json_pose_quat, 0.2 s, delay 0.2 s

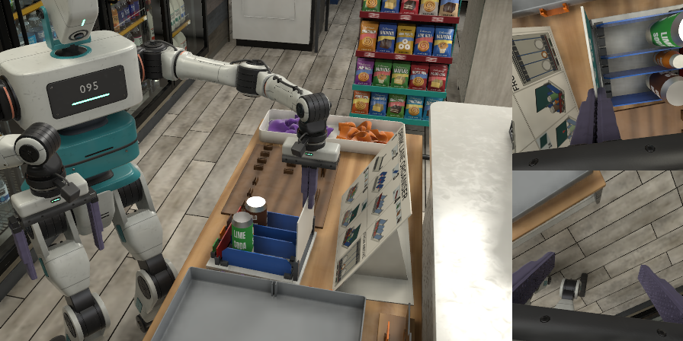R 518 -245 237, 0 0 -100, 0 -100 0, 128. L 618 325 169, 0 0 -100, -83 -56 0, 2. Base. Camera 1419 -470 968, -67 52 -53, 62 78 -1
{"right": {"position": [0.518, -0.245, 0.237], "rotation": [0.000, -1.000, 0.000, 0.000], "gripper": 0.128}, "left": {"position": [0.618, 0.325, 0.169], "rotation": [0.001, 0.883, -0.469, 0.002], "gripper": 0.002}, "base": [0.000, 0.000, 0.000]}

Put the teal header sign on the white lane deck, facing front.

{"left": {"position": [0.618, 0.325, 0.160], "gripper": 0.000}}
